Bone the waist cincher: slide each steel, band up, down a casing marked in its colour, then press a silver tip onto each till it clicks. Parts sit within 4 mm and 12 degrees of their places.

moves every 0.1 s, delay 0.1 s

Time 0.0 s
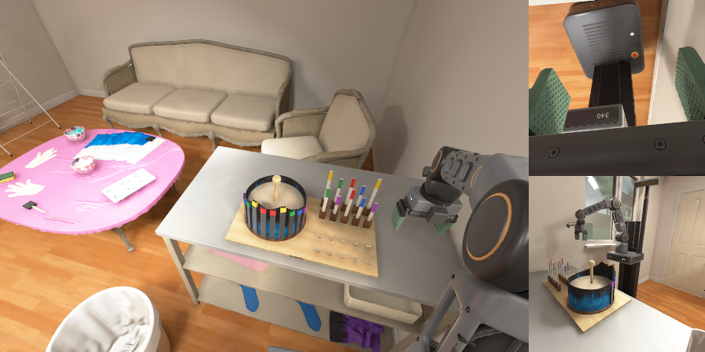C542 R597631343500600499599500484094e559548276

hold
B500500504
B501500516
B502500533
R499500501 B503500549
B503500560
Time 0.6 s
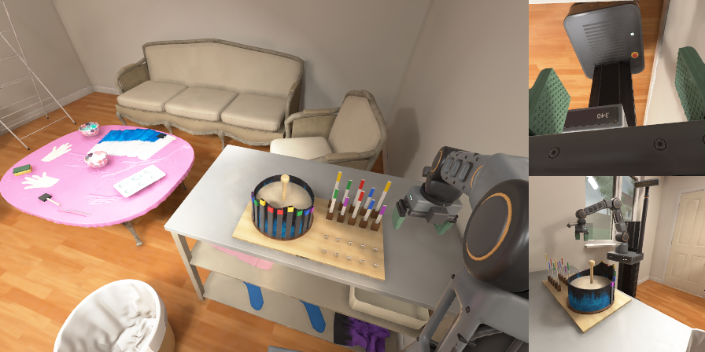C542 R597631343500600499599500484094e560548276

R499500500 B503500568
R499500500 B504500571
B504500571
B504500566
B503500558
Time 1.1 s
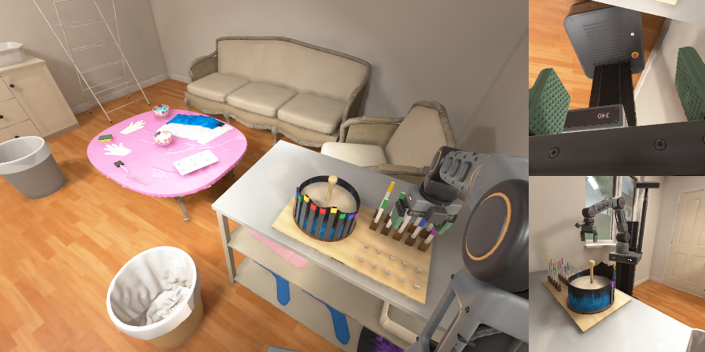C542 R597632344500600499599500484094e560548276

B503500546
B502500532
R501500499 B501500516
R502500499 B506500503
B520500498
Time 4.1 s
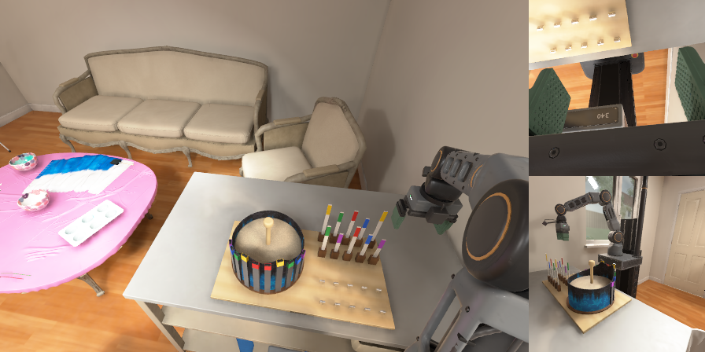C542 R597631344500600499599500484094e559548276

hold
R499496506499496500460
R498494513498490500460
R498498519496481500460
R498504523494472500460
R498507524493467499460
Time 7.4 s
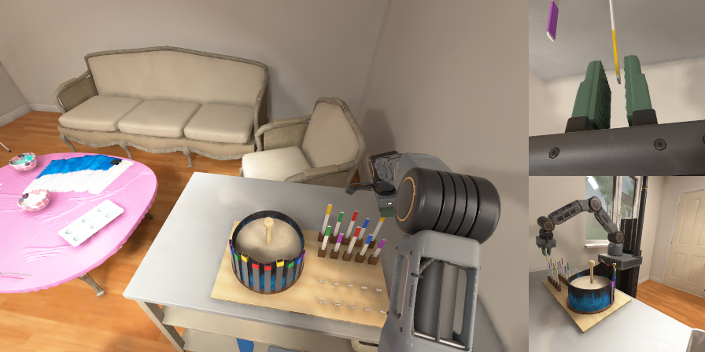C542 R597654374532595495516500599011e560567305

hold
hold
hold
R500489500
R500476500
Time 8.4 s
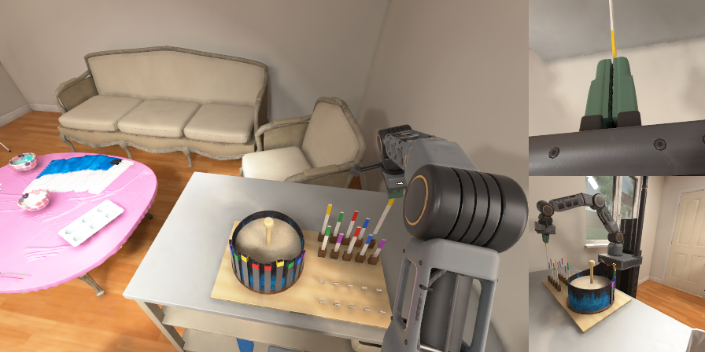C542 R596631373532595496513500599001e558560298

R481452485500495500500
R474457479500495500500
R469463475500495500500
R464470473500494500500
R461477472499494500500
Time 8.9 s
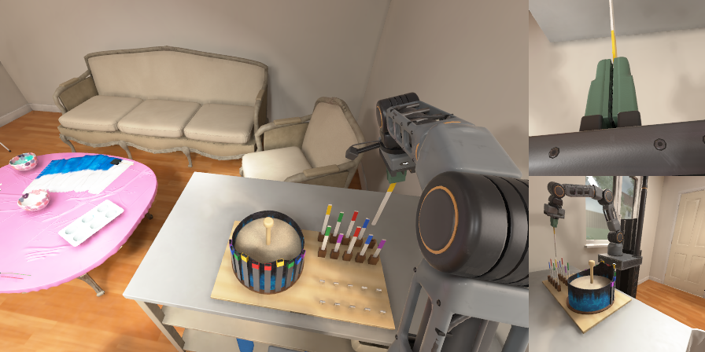C542 R583608363533594500503499600001e551549283

R458483471499494501500
R455488471499494501500
R453492473500494500500
R451496475500494500500
R450498477499495501500
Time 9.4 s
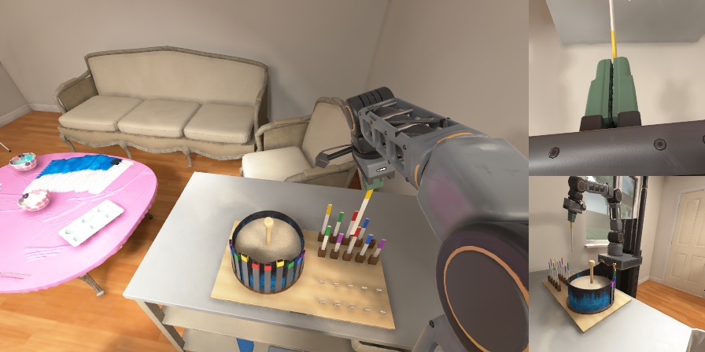C542 R560600348533594503492499600001e544543264

R449499479499495501500
R448499481500494500500
R447499483500494500500
R446499485499495501500
R446500487499496501500
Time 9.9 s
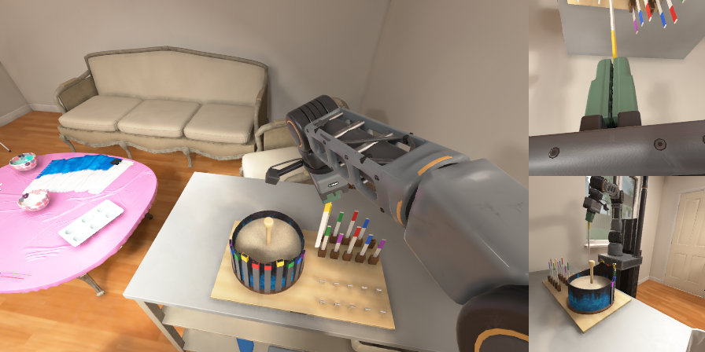C542 R532599338533594506481500598001e543542255

R450504489500496501500
R457507490500496500500
R471511494
R484513498
R493510500
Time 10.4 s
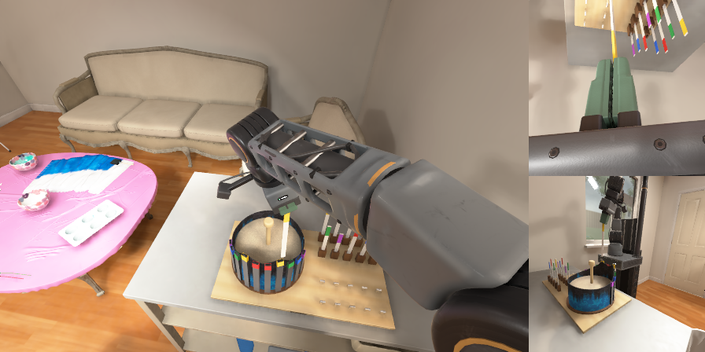C542 R511602333532594508476500597001e540542257

R498506500
hold
hold
hold
R501501501
R502503502
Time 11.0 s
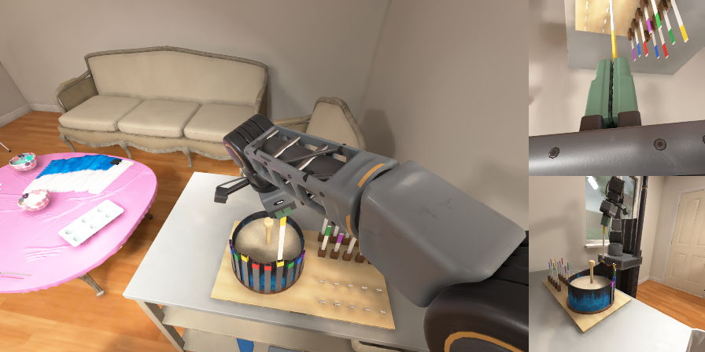C542 R510604333532594508476500597001e539542258

R502504503
R502505502
R501510501
R500516500
R500526500
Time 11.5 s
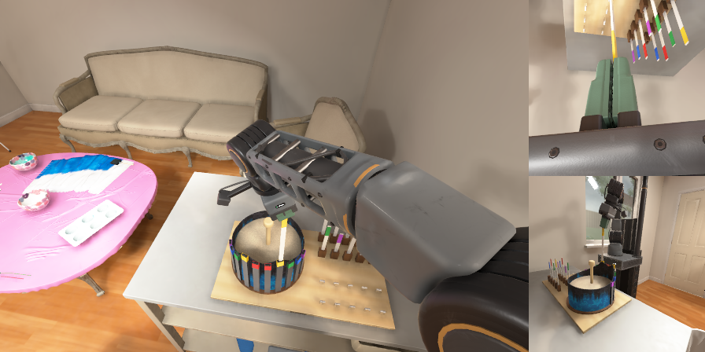C542 R511608334532594508476500597001e538542259

R500535500
R500539500
R500539500
R500538500
R500538500
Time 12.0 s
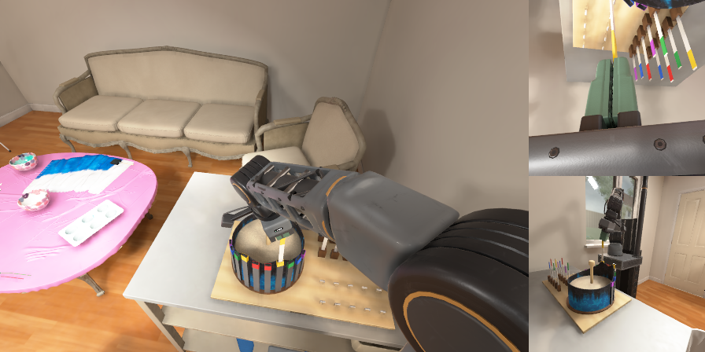C542 R511627334532594508476500597001e535543264

R500539500
R500538500
R500536500
R500533500
R500524500
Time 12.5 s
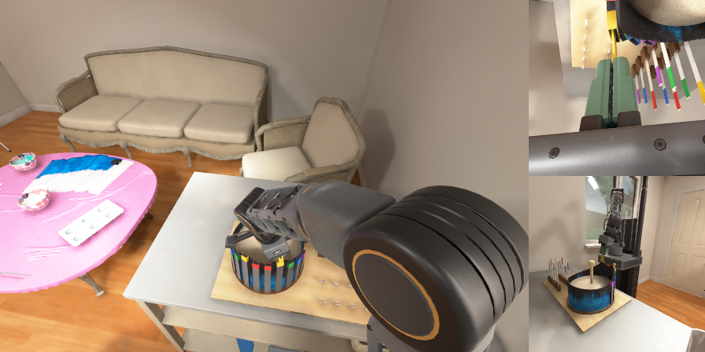C542 R511647334532594508476500597001e530546273

R500515500500500501519
R500507500
R500503500500500500500
hold
hold
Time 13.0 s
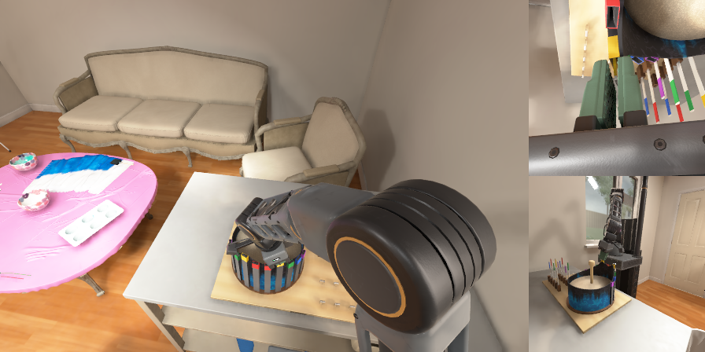C542 R511653334532595508476500597011e528548277

hold
hold
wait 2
R501491500
R502482501
R510480504500501500500
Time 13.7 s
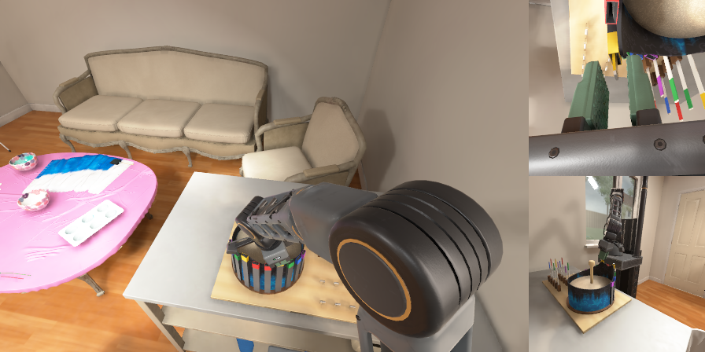C542 R511651334531595508475500597019e528548276

R520485508500503500500
R532491514500506500500
R541495518500507500500
R546498521500509500500
R547499521500510499500
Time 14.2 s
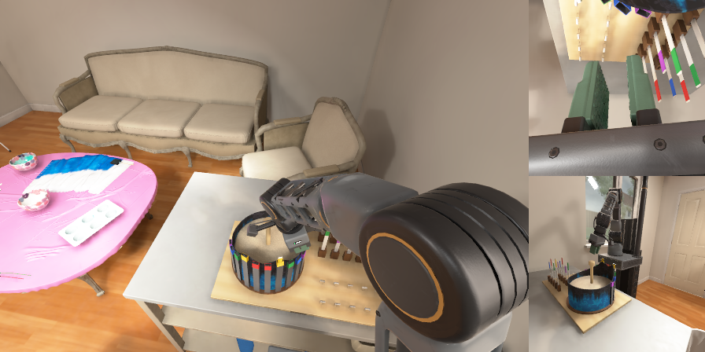C542 R526645340532595505484500599019e534546274

R547499521500510499500
R547499521500510500500
R547499521500510500500
R547499521501510499500
R547500520501510499500
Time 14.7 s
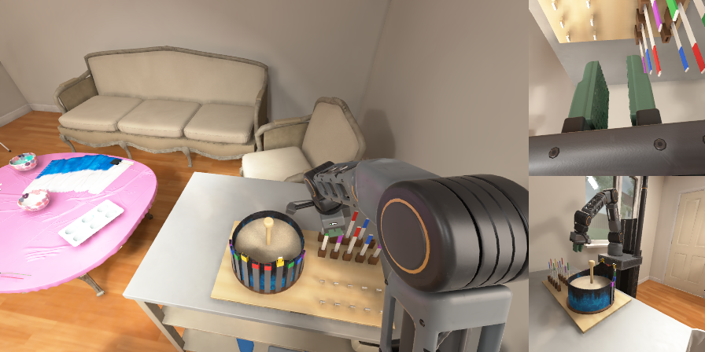C542 R551644351532595499503501600019e540548281

R546501520500509499500
R540505518500507499500
R533509515500506499500
R521511509
R510512505500501500500
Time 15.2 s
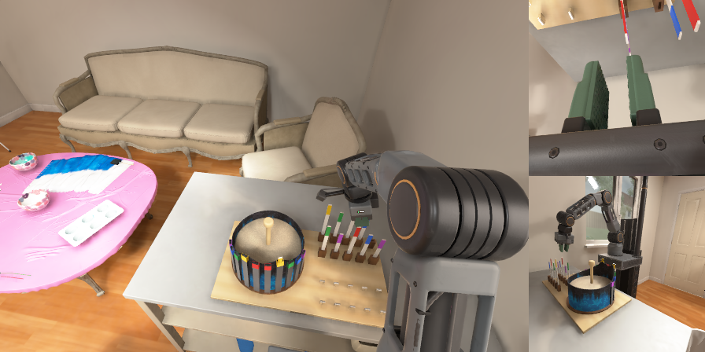C542 R572647360532595494517500599019e548553291

R503508502
hold
hold
hold
R499507502
R499514503
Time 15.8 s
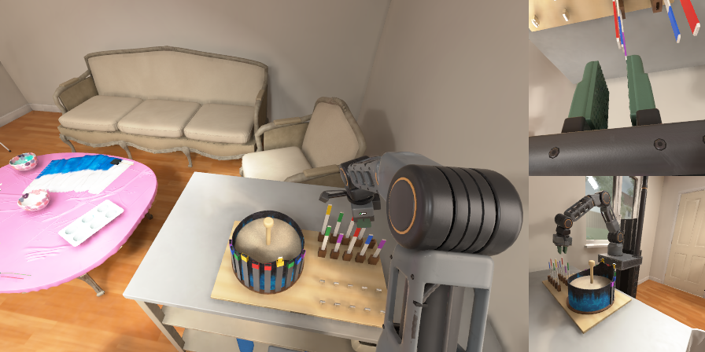C542 R574649361532595494517500599019e549555294

R500518502
R500517501501500500480
R500512500
R500507500500500500500
hold
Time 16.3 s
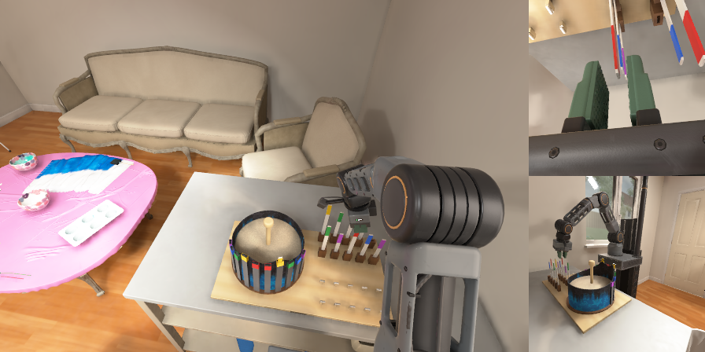C542 R573657361532595495517500599019e549558298

hold
hold
hold
hold
hold
R500489500
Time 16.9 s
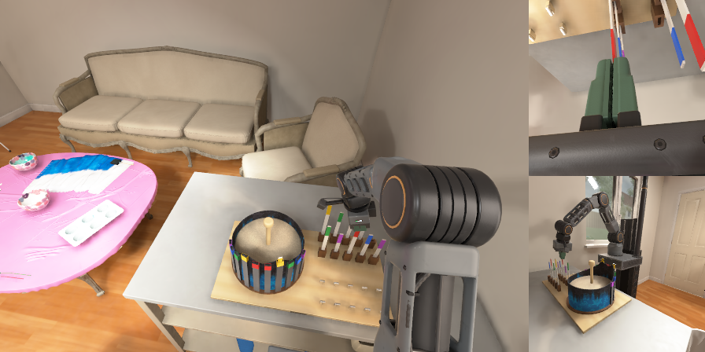C542 R573658361532595494517500598001e550558298

R500476500
R499462499
R496454497
R489451491500499500500
R481452484500498500500
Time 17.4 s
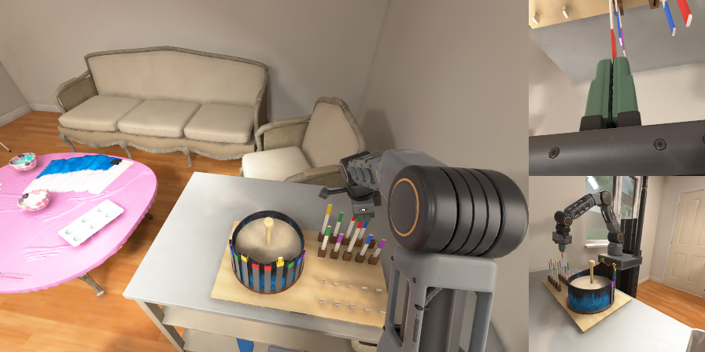C542 R573643361532595494517500598001e548553291

R474456479500498500500
R470460477500498500500
R468464476499498500500
R465466475499498500500
R462469476499498500500
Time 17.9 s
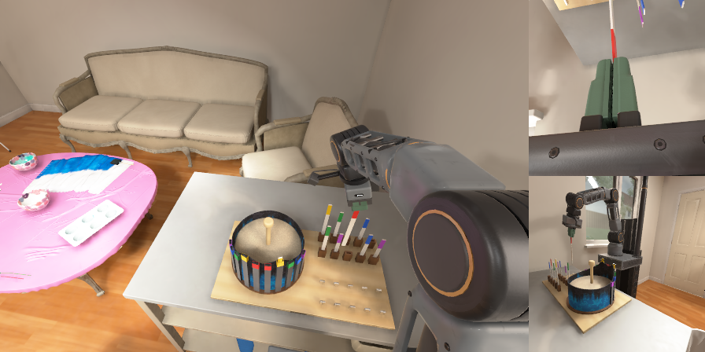C542 R559620351532595496513499599001e544545273

R460470477500498501500
R458471479500498501500
R456472481499498500500
R454475484499498500500
R452478487499498500500
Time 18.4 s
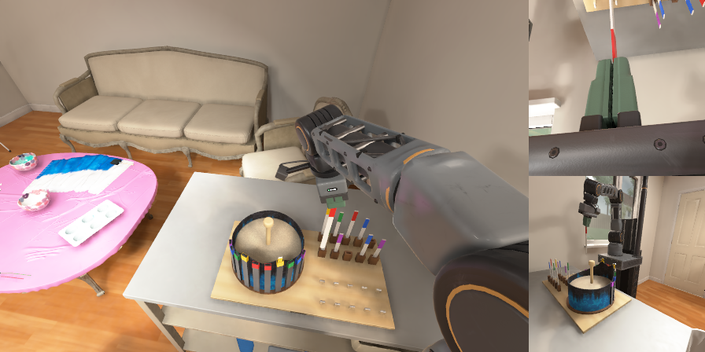C542 R537604339533594497509500600001e542542260

R449483489500498501500
R448489491500498501500
R453501493499498500500
R460513496499498500500
R470525498
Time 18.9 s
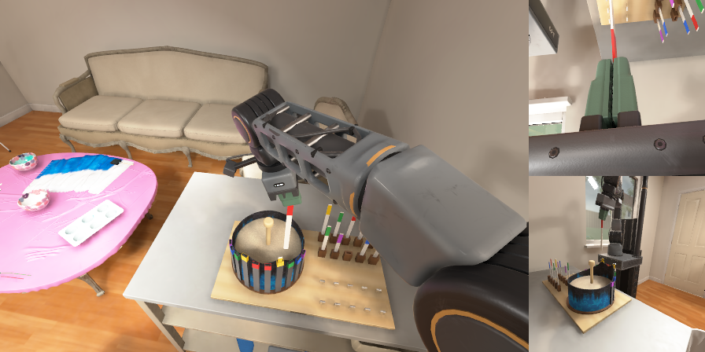C542 R512596333533594498505500600001e538543261

R481532499
R491530499500499501500
R496522500
R499512500
R500506500
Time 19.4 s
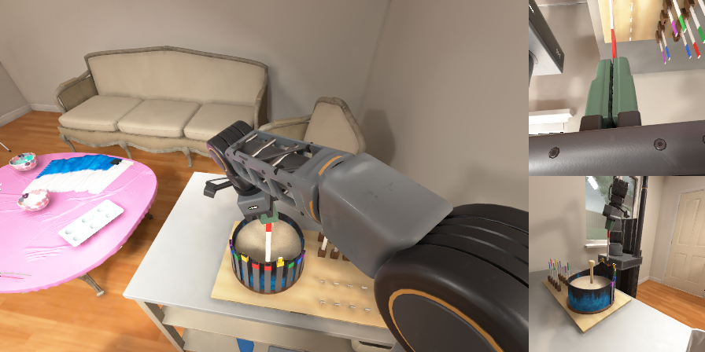C542 R503610333532595499503500600001e533544265

hold
hold
hold
R501503501
R501506501
R501512501
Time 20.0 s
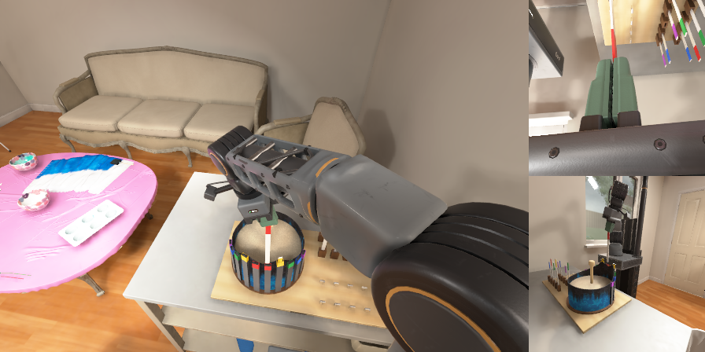C542 R503612333532595499503500600001e533544266

R501518500
R500527500
R500535500
R500543500
R500547500
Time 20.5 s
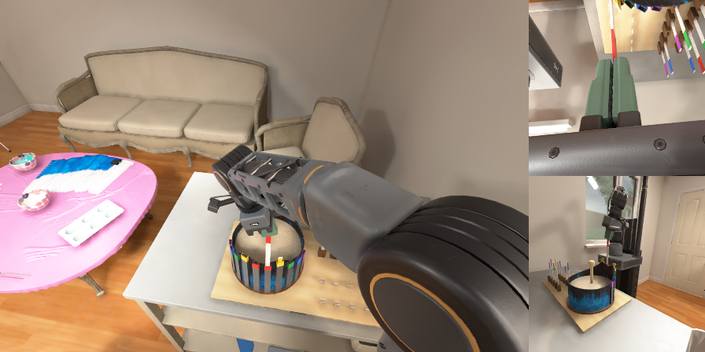C542 R503624333532595499503500600001e531545269

R500549500
R500548500
R500543500
R500535500
R500524500
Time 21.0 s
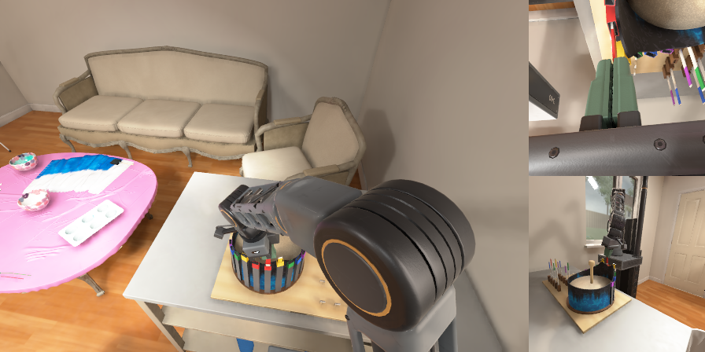C542 R503649333532595499503500600001e524550278

R500514500501500500519
R500506500
R500503500500500500500
hold
hold
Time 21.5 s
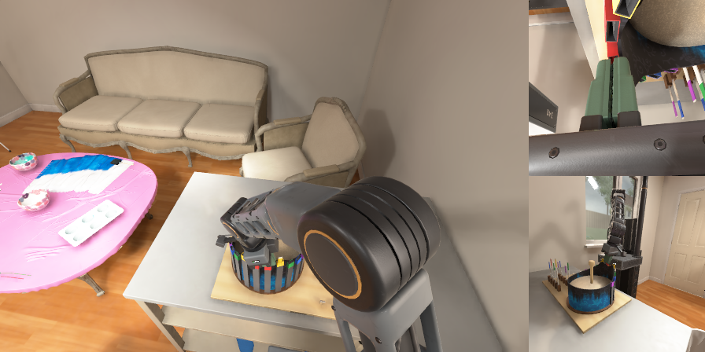C542 R503656333532595499503500600004e522552282

hold
hold
hold
hold
R500489500
R501477501
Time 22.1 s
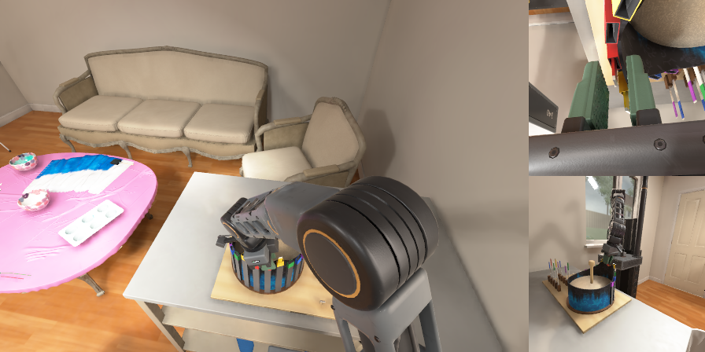C542 R503656333532595499503500600019e522552282

R504468507500501500500
R508466515500502500500
R515471527500502500500
R522478537500502500500
R527487543500503499500
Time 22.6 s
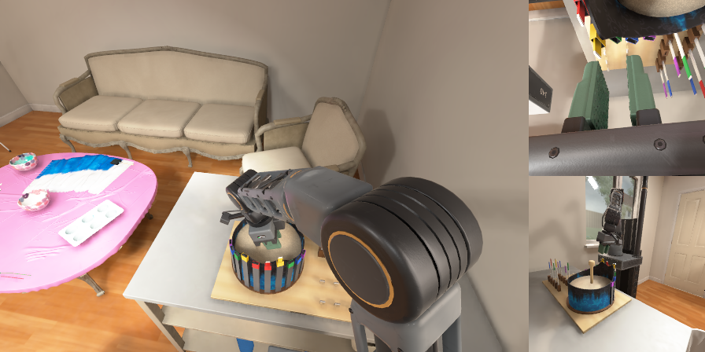C542 R508641341532595498506500600019e527549279

R530494544500503499500
R534500542500503500500
R537503540500503500500
R540505537501503500500
R542506534501503500500
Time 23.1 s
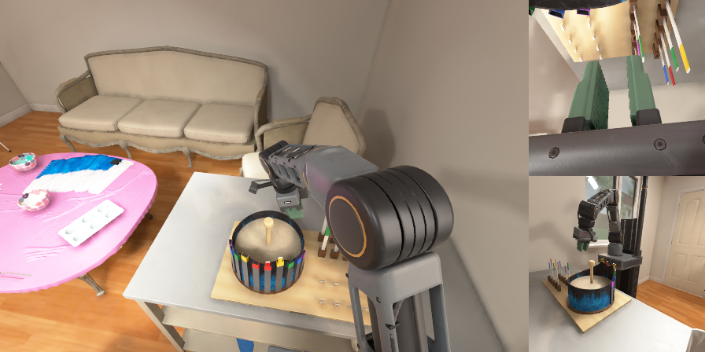C542 R525639363532595496512501599019e531555291

R545506531501503499500
R547507528500503499500
R544507523500502500500
R539508518501502500500
R526510512
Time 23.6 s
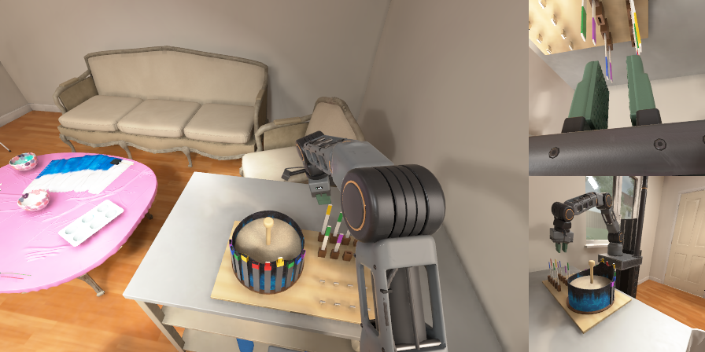C542 R549642378532595494517501599019e538562302

R514511507
R505507503
hold
hold
hold
hold
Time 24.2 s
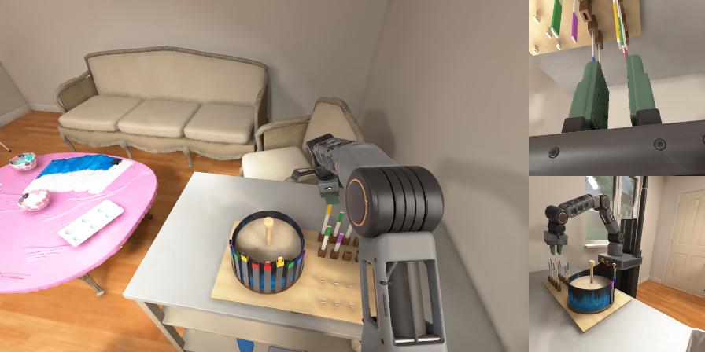C542 R554645380532595495517500598019e542565305

R500507502
R500515503
R500519503
R500517501500500500480
R500512499
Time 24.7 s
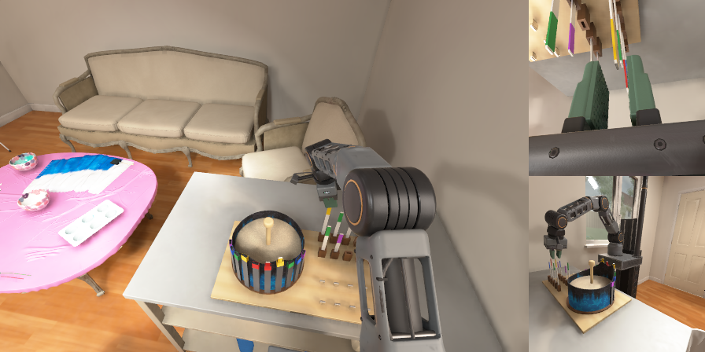C542 R554651381532595494517500598019e541567308

R500507500
hold
hold
hold
hold
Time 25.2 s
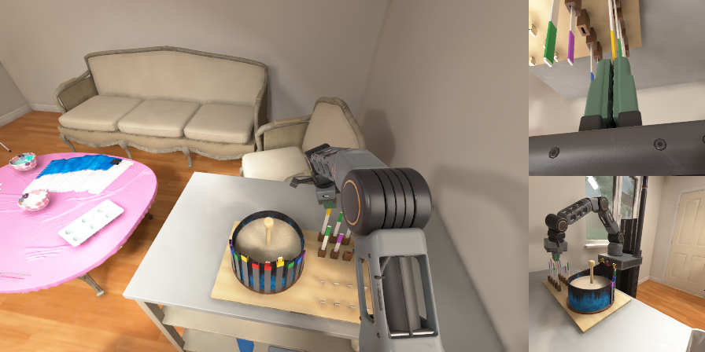C542 R554654381532595495517500598001e541568309

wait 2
R500490500
R500478500
R499465499
R497457497500501500500
R489454492500503500500
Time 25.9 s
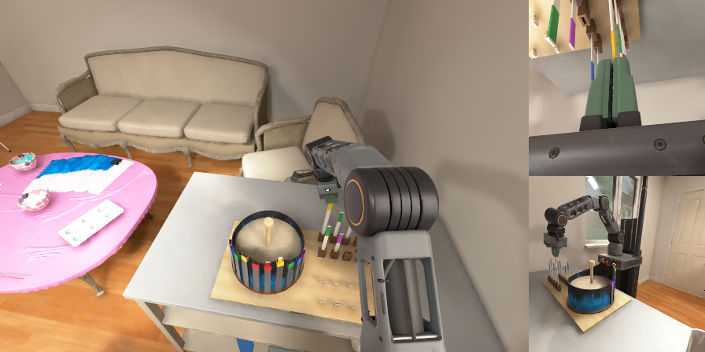C542 R554646381532595495517500598001e541565306

R480457487500505500500
R471462482500506500500
R465468478499507500500
R462473475499508500500
R461477474499508500500
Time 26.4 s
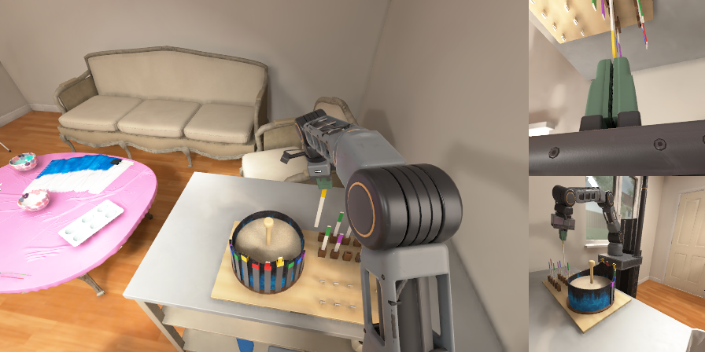C542 R542624374532595492526500597001e537557296

R459479473500508500500
R458481473500508501500
R458484472499508501500
R458485473499508500500
R457485473499508500500
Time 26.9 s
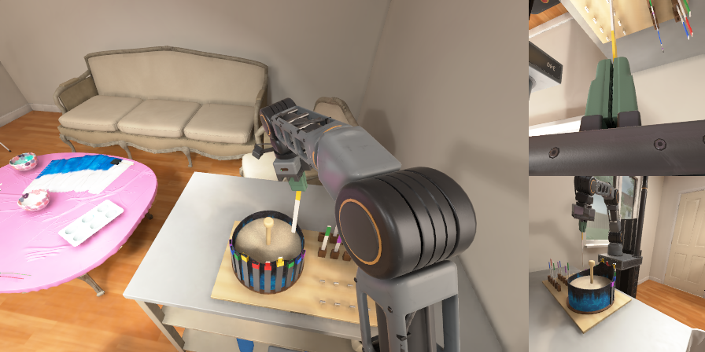C542 R520613360530595487540500592001e532552287

R456485472500507500500
R457485472500507501500
R458485473499507501500
R462487475499506500500
R466491479499505500500
